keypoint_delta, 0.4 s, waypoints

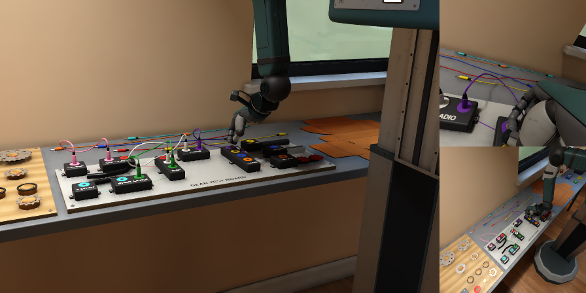R 34 379 1206, -41 91 -4, -10 0 100, 0, tips 17 39 106, 19 51 108, 7 44 68. Base. Camera 426, 1 31 95, 100 -2 0

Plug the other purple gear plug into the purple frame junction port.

R513493501499500496499500508t500493501i499511500m500501504 B500500500
